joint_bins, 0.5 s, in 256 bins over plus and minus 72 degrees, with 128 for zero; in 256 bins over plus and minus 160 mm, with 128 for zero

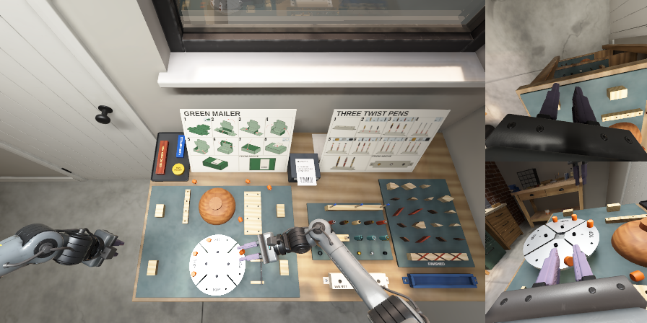R joints -1 19 -33 67 -70 9 154, 202 1 944, -20 93 -31, 98 21 0, 27. L joints 25 82 -80 113 -39 -25 -6, 220 431 991, 0 0 -100, 92 -40 0, 27. Torso joints 786. Base. Head 0 69. Camera 216 0 1813, 36 0 -93, 0 -100 0

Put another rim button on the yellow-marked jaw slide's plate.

125 135 130 152 130 118 124 59 128 128 128 128 128 128 128 72 128 128 128 128 128 128
